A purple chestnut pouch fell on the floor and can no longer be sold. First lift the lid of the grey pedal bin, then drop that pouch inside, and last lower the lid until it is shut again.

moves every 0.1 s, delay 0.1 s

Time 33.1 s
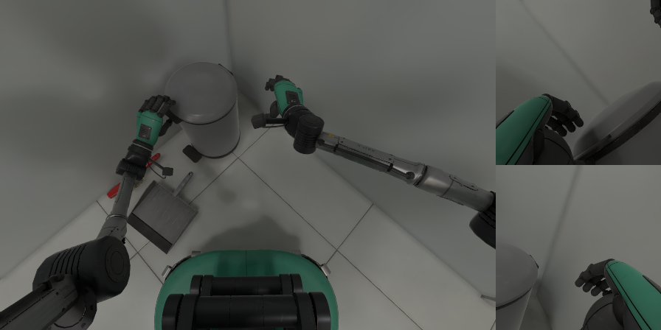C572 R516629340470588537507463593066t515506625i521587625m504587625r488588622l473589609e597571254 L443650343527551582477586454045t515483625i521423625m504423625r488423622l473420609e439592235

L499503499501500499500
L499502500501500499500
L499503500501500499500
L499504499501500499500
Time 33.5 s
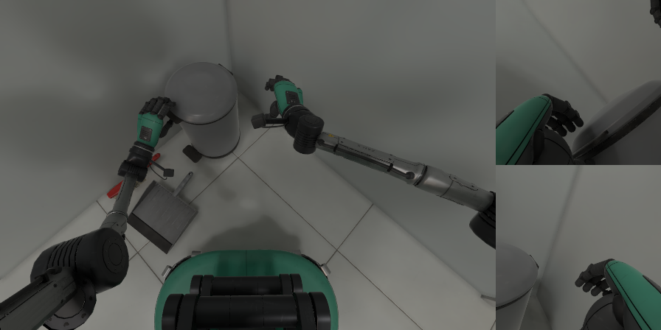C572 R516629340470588537507463593066t515506625i521587625m504587625r488588622l473589609e597571254 L443651343528549583478587456045t515483625i521423625m504423625r488423622l473420609e439591238

L496503492500500500500
L492501485499500501500
L490499480498500502500
L490498480
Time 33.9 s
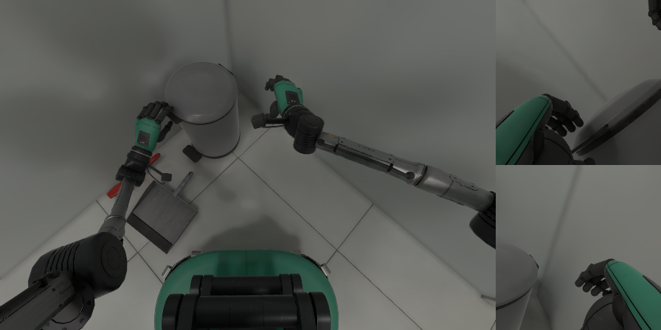C572 R516629340470588537507464593066t515506625i521587625m504587625r488588622l473589609e597571254 L440652339528549582478587455045t515483625i521423625m504423625r488423622l473420609e438592237

L494499486
L498499495500500500500
hold
hold
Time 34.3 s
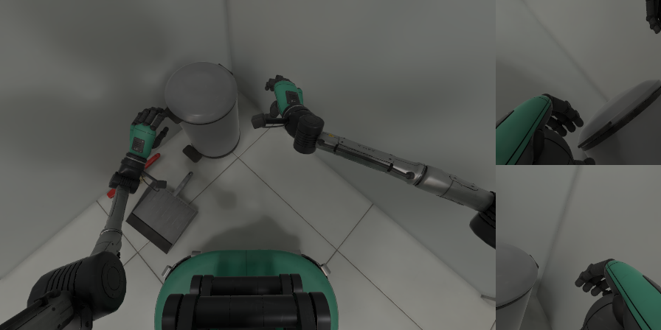C572 R516629340470588537507464593066t515506625i521587625m504587625r488588622l473589609e597571254 L438652335527551582477586454045t515483625i521423625m504423625r488423622l473420609e438593229

L495498490t500503500i500497500m500497500r500497500l500497500
L489496479500501500500t500509500i500491500m500492500r500491500l500492500
L483492469t500514500i500486500m500487500r500486500l500490499e492502467
L480486465500501499500t500517500i500484500m500484500r500484500l500489497e491500461
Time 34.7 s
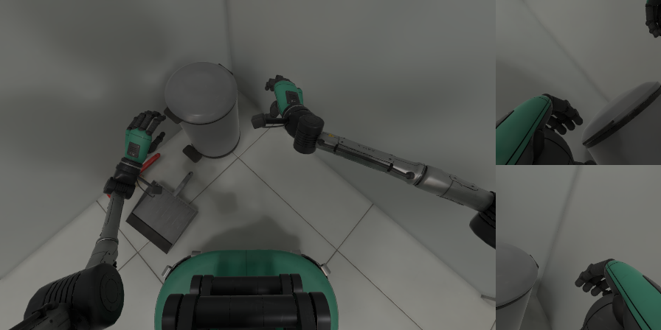C572 R516629340470588537507464593066t515506625i521587625m504587625r488588622l473589609e597571254 L435651329528551582477586454056t515489625i521417625m504417625r488417622l472414609e438594224

L479482463500501498500t500517500i500483500m500483500r500484500l500488496e492498459
L478479463501501498500t500515498m500484500r500485500l500488495e492496461
L479478464501501498500i500494499
L481478467501501498500i500496499l500495497
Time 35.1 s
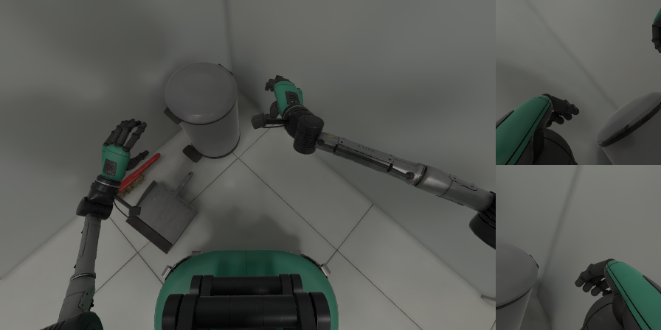C572 R516629340470588537507464593066t515506625i521587625m504587625r488588622l473589609e597571254 L425643313529550581478586454096t515509624i521397625m504396625r487396622l472399604e434593207

L483481472501501498500
L487485479
L493491488500501499500
hold
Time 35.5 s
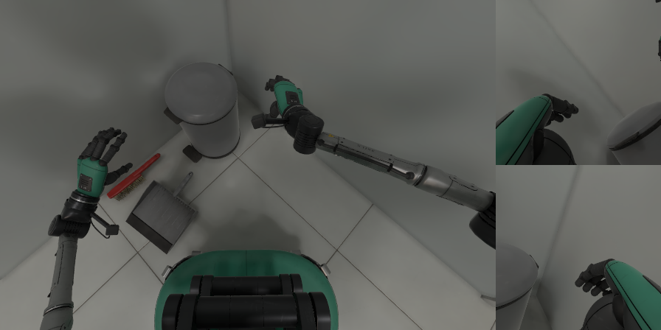C572 R516629340470588537507463593066t515506625i521587625m504587625r488588622l473589609e597571254 L419636302531549581480587455096t515512623i521396625m504394625r487394622l473398603e432590196

hold
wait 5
Ll499498499
hold
hold
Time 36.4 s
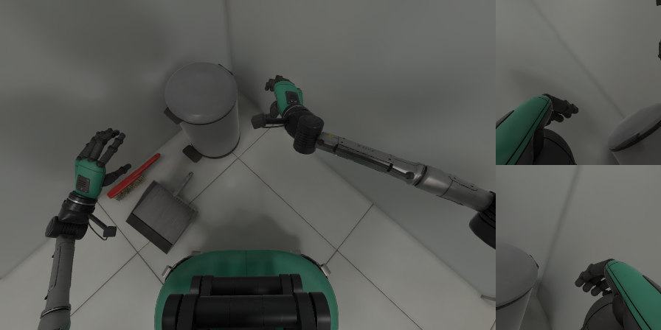C572 R516629340470588537507463593066t515506625i521587625m504587625r488588622l473589609e597571254 L419636302532549581480587455096t515512623i521395625m504394625r487394622l473397603e432590195

hold
hold
hold
hold
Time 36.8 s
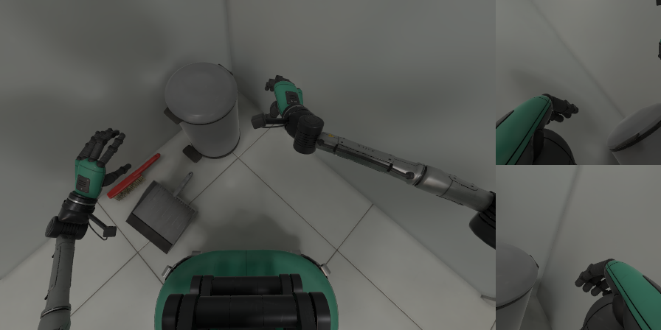C572 R516629340470588537507463593066t515506625i521587625m504587625r488588622l473589609e597571254 L419636302532549581480587455096t515512623i521395625m504394625r487394622l472396602e432590195

hold
hold
hold
hold
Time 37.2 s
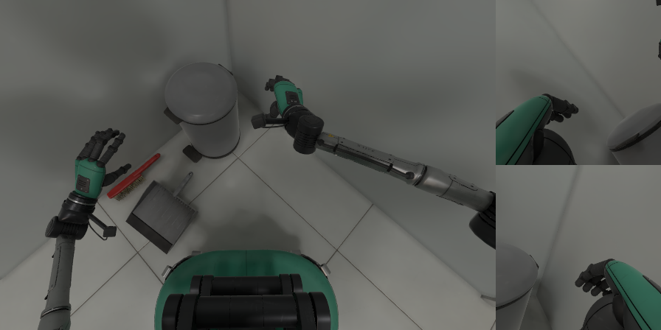C572 R516629340470588537507463593066t515506625i521587625m504587625r488588622l473589609e597571254 L419636302532549581480587455096t515512623i521395625m504394625r487394622l472396602e432590195

hold
hold
hold
hold
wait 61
done
